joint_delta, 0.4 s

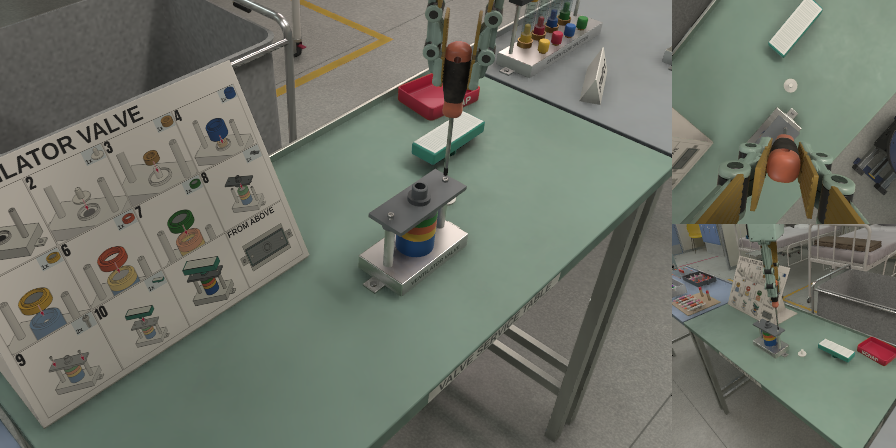R joints -25 40 76 0 64 83, 840 379 292, 0 0 -100, -84 -54 0, 31. Torso joints 156. Camera 379 1066 736, 53 -54 -66, -71 -70 0

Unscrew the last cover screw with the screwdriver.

R500501501499498823469
